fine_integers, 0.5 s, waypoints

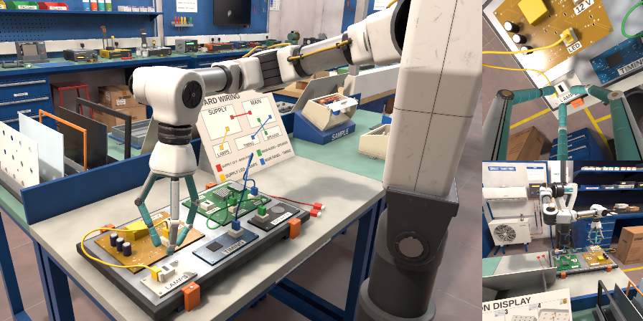R 414 86 962, 3 13 -99, -98 -20 -5, 30, tips 0 -21 199, 18 11 199, -19 11 200. Base. Camera 35 580 1377, 39 -84 -37, -90 -43 2
41370,8577,96154,-23483,19049,889,3005,0,-2138,19924,1836,1074,19945,-1867,1091,19954,0,0,0

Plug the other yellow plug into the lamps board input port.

41388,8550,97626,-24395,19829,-9,3045,0,-2118,19919,1811,1080,19998,-1877,1089,19949,32,45,4
